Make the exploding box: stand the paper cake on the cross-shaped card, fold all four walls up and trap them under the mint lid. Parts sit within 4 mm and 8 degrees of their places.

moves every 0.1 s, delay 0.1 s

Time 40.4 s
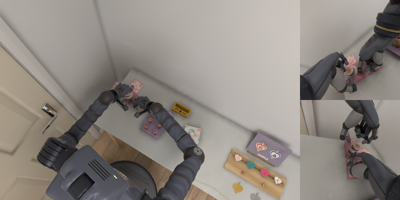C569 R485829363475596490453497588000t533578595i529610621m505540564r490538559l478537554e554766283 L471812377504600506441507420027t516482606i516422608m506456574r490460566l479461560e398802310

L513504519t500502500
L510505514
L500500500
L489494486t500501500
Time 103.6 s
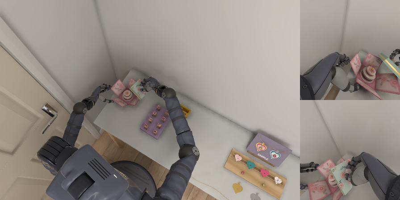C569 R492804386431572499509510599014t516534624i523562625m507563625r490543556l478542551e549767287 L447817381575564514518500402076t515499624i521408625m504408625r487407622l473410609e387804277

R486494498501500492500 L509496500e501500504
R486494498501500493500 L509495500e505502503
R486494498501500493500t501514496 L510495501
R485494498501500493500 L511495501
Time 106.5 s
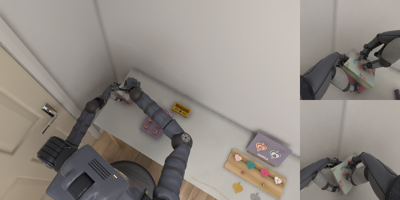C569 R470802383466594504511500599014t515534624i523562624m506563625r490543556l478542551e539756297 L461816383575564514518500402077t515499624i521407625m504408625r487407622l473410609e390805284

R499506499501500495500e497493504 L483497498
R500506500501500495500e496496503 L484494498
R500506500501500496500e496499502 L486493498
R499504500 L491495498
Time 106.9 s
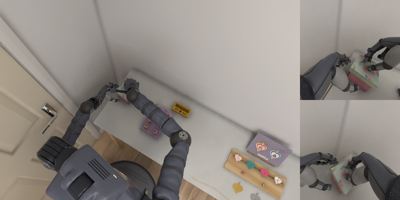C569 R470805384474596506511497599014t515534624i523562624m506563625r490543556l478542551e537753299 L454814382575564514519500402076t515499624i521408625m504408625r487407622l473410609e383803282

R499501500500500499500 L497498499
R500501499
hold
hold
R500501500t501511496i499493498m500495498 L498497500
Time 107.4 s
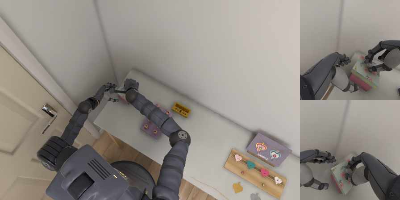C569 R470806383475597506511497599014t516534624i523562625m506563625r490543556l478542551e537753299 L453814381575564514518500402076t515499624i521408625m504408625r487407622l473410609e382803282

Rt500504499i500498500m500498500 L496494499
Rt500499500i500501500m500501500 L494492499
R500499500t500498500i500502500m500502500 L493491499
R501491500t500497500i500503500m500504500 L492489499
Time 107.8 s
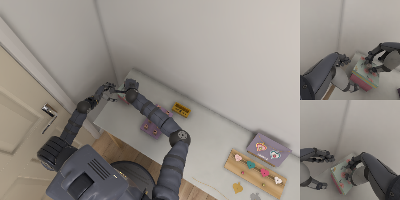C569 R470806383475597506511497599016t516533624i524563625m506564625r490543556l478542551e537753299 L451811381575564514519500402076t515499624i521408625m504408625r487407622l473410609e380802282

R503479499t500496500i500504500m500504500 L491488499
R513468498t500488500i500510500m500509500r500498504l501498504 L491488499
R523463497i500508500r500499504l500499503 L492488498
R529461497r500498507l501498505e525479495 L493489498
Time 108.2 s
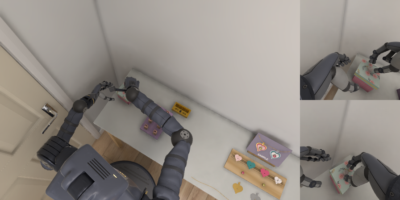C569 R472798383475597506511497599026t515527624i524568625m506569625r490542557l478542551e540750299 L448807381575564514519500402076t515499624i521408625m504408625r487407622l473410609e378801283

R529462497l500499502e525476494 L494492499
R524469498r500500504l500500502 L495494500
R516478498r500500502l500500502 L495495500
R508488499r500500502
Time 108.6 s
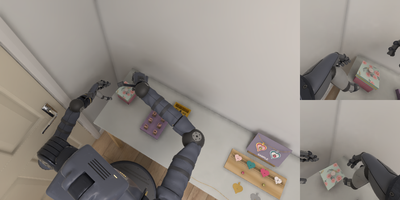C569 R484782382475597506511497599039t515520624i524574625m506574625r490541564l478540556e551740296 L445803380575564514518500402076t515499624i521408625m504408625r487407622l473410609e374799283

hold
Rr500500502l501500502
hold
hold
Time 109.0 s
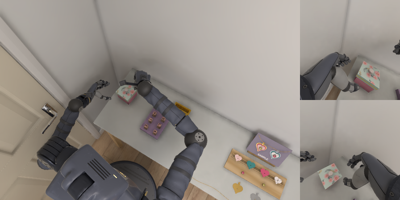C569 R486780382475597506511497599040t515519624i524574625m506574625r490540565l478540558e552739296 L444802380575564514518500402076t515499624i521408625m504408625r487407622l473410609e374799283

Rl500499501
hold
hold
hold
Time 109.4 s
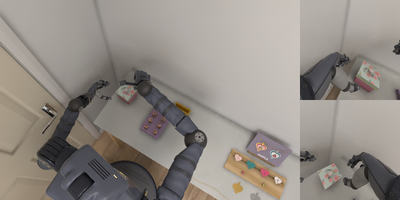C569 R486780382475597506511497599040t515519624i524574625m506574625r490540567l478539560e551739296 L444802380575564514518500402076t515499624i521408625m504408625r487407622l473410609e374799283

hold
hold
hold
hold
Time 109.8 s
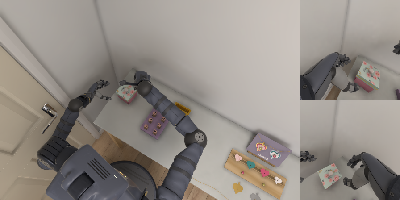C569 R486780382475597506511497599040t515519624i524574625m506574625r490540567l478539560e551739296 L444802380575564514518500402076t515499624i521408625m504408625r487407622l473410609e374799283

done
